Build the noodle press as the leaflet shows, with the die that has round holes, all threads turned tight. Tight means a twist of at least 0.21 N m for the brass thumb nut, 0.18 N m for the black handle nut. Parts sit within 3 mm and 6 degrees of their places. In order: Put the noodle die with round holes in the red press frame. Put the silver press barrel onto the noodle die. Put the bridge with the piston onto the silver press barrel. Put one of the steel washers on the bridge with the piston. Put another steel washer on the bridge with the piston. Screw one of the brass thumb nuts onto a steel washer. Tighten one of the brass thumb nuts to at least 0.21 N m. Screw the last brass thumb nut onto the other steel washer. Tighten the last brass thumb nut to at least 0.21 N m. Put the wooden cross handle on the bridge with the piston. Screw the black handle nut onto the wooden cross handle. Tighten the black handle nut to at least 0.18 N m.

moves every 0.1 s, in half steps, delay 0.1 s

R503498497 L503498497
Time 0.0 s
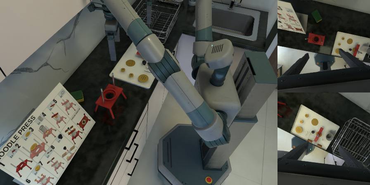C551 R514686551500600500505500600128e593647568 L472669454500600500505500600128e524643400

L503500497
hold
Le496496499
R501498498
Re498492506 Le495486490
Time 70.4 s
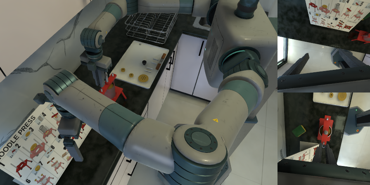C551 R454699425500600500592500460014e488636504 L454669337500600500505500600128e527598292

hold
R502516501
R502530501501500498500
R504540501
R504534501
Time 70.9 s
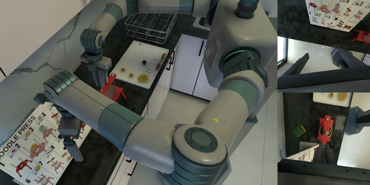C551 R454701425500600500592500460014e488637504 L454669337500600500505500600128e527598292

R504526501
R504522501
R504518501
R501520503
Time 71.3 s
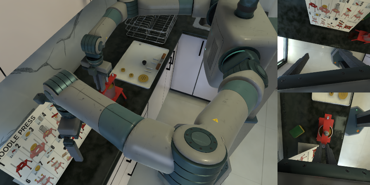C551 R454706425501600500592499460014e488640503 L454669337500600500505500600128e527598292

R501520503
R501520503
R504514501
R504506501
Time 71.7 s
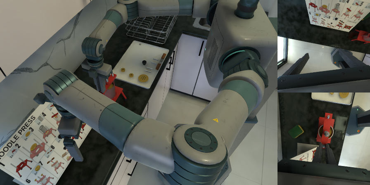C551 R453710425501600500592500460014e488643503 L454669337500600500505500600128e527598292

hold
hold
R504500501500500500511
hold
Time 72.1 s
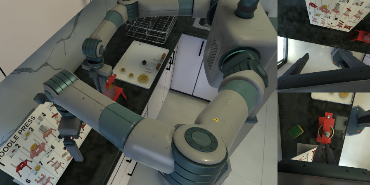C551 R454710425500600500592500460015e488643503 L454669337500600500505500600128e527598292

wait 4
R503480503
R503460503
R501440503
R501434503
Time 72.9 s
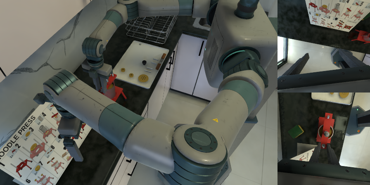C551 R454708425500600500592500460025e488641503 L454669337500600500505500600128e527598292

R491448512
R476466523
R455488549
R442500572
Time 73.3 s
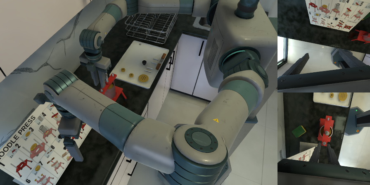C551 R452700426500600501592500460025e488636504 L454669337500600500505500600128e527598292

R447512597
R463520615
R496528625
R523532627499498502500
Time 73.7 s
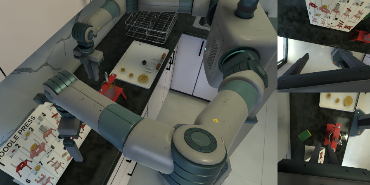C551 R443701440501600500592499460025e489637512 L454669337500600500505500600128e527598292

R548536624
R562538621
R571538619
R575538616
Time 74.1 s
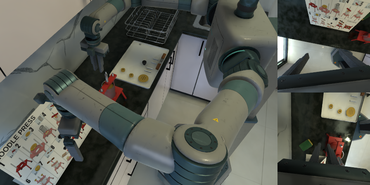C551 R448707460500600500592500461025e495640532 L454669337500600500505500600128e527598292

R577540614501498498500
R577540614
R575542616
R574542617e581512601
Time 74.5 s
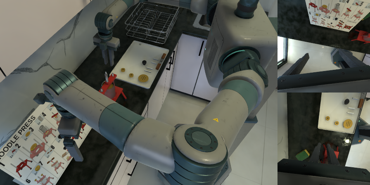C551 R461714481499600500592501461025e508645556 L454669337500600500505500600128e527598292

R571542619
R569542620
R567542619501498498500
R563542619
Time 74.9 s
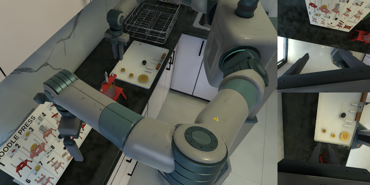C551 R472722500500600500592500462025e523647572 L454669337500600500505500600128e527598292

R560544620
R557544623
R555544623
R552544624500498500500
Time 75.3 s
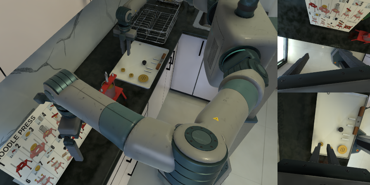C551 R482729520500600500593500462025e540648584 L454669337500600500505500600128e527598292

R550544625
R549546627e591492542
R547546626e585490536
R547548626e580486532
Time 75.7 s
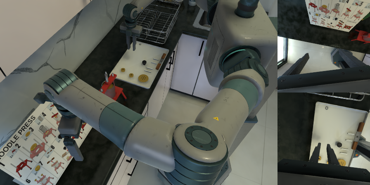C551 R489737541500600500593500463025e556647592 L454669337500600500505500600128e527598292

R545548625
R543548625502498501500
R541548619
R538546610
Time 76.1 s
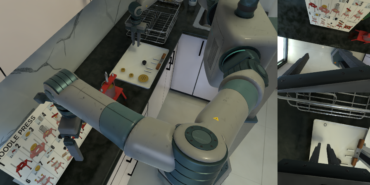C551 R495744559500600500593500463025e566645596 L454669337500600500505500600128e527598292

R531542590
R524534565
R513520537
hold
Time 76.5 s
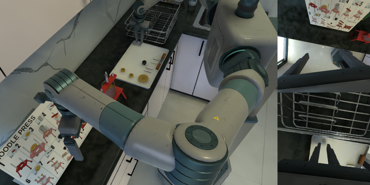C551 R500751575500600500593500464025e573645597 L454669338500600500505500600128e527598292

R502500505
hold
R503498499
hold
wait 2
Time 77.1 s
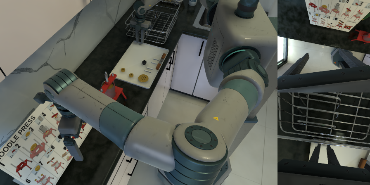C551 R501753578500600501593500464025e574645598 L454669338500600500505500600128e527598292

R501498496
R502498494
hold
hold
R501498498
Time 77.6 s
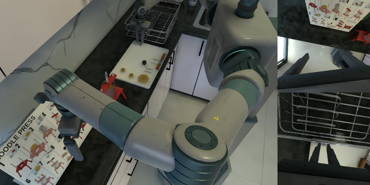C551 R501753577500600501593500464025e574645598 L454669337500600500505500600128e527598292

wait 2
R500512500
R500524500
R501532498
R503526499
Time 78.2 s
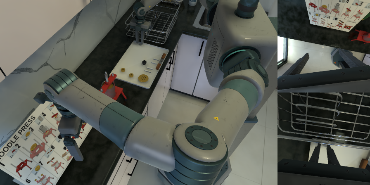C551 R501755577500600501593500464025e573646597 L454669337500600500505500600128e527598292

R503516499
hold
hold
hold
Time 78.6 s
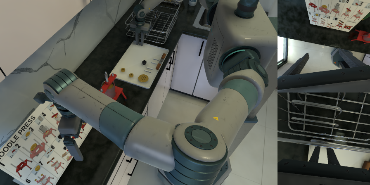C551 R501758577500600501593500464025e572647597 L454669338500600500505500600128e527598292

R503498499499500502497
hold
R503498499500500500497
R501498498
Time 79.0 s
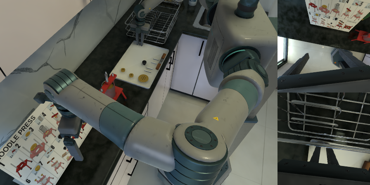C551 R501758577500600500593500464019e572647597 L454669337500600500505500600128e527598292

R501498498500500500497
hold
R503498499500500500497
R503498499
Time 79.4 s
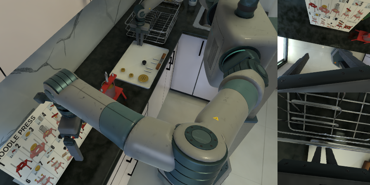C551 R501758577500600500593500464014e572647597 L454669337500600500505500600128e527598292

R503498499500500500497
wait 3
R501478498
R500456496
R495424481500498500500
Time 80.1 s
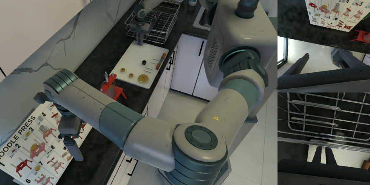C551 R501757577500600500593500464014e572647597 L454669338500600500505500600128e527598292

R491402462500496500500
R486390438500492500500
R478390418500488500500e477478498
R474398402500486500500
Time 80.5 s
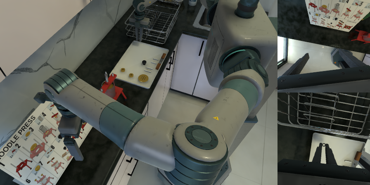C551 R499742570500600500594500466014e574644598 L454669338500600500505500600128e527598292

R470404391500484500500
R469412387500484500500
R469418382499484497500
R468424380499484497500
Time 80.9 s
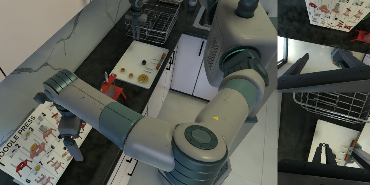C551 R494726553499600501597501475014e567641597 L454669337500600500505500600128e527598292

R467426375498482499500e400492465
R466430373500482500500
R466434373500480500500
R465438370500480500500
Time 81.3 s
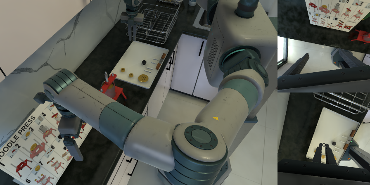C551 R489715533500600500599500485014e553640592 L454669337500600500505500600128e527598292

R465442370500480500500
R465444370500480500500
R466446368498482499500e385480420
R464448368498480499500
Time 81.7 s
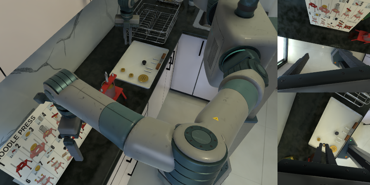C551 R483705512500600501600500496014e535639582 L454669337500600500505500600128e527598292

R465452366498480499500
R463456365500480500500
R463460365499480502500
R464464363499480502500
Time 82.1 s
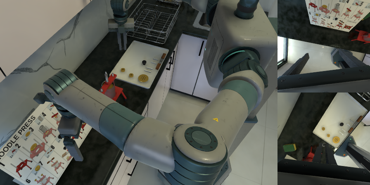C551 R476697487500600501600500509014e513635563 L454669337500600500505500600128e527599292

R464468363499478502500
R464476363500478500500
R465486366500480500500e427490374
R468502380498482499500e443498389
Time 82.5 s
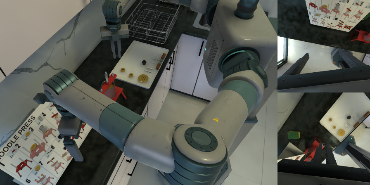C551 R469693464501600501598499521014e499632543 L454669337500600500505500600128e527598292

R475516400497486501500
R484530436497490501500
R492534467499494502500
R497526490
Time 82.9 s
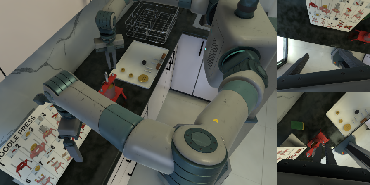C551 R466696451501600501596499527014e494633531 L454669337500600500505500600128e527598292

hold
hold
R504500501499500502500
hold
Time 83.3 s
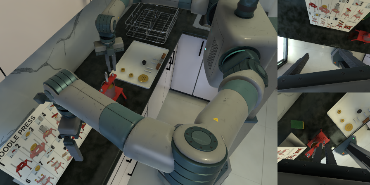C551 R465698450500600501596500528014e494635530 L454669337500600500505500600128e527598292

hold
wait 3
R502498505
hold
R502498505
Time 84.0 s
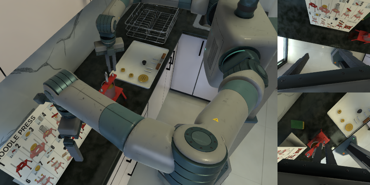C551 R466699450500600500596500528014e494635530 L454669337500600500505500600128e527598292

hold
hold
R505516504
R505530504
R507538505
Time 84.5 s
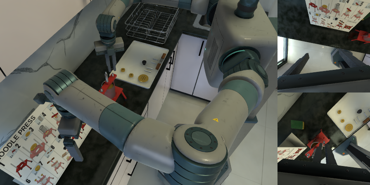C551 R465699450500600500596500528014e494635530 L454669337500600500505500600128e527598292

R503532503
R503526503
R501522503
R504520501
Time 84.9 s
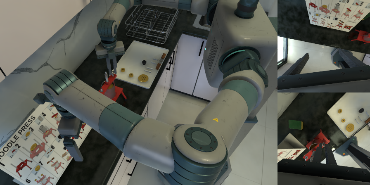C551 R466705451500600500596500528014e494639531 L454669337500600500505500600128e527598292

R504520501
R503522503
R503520503
R503514503
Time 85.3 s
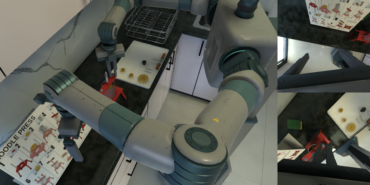C551 R466708451500600500596500528014e494641531 L454669337500600500505500600128e527598292

hold
hold
hold
R503500503500500500511
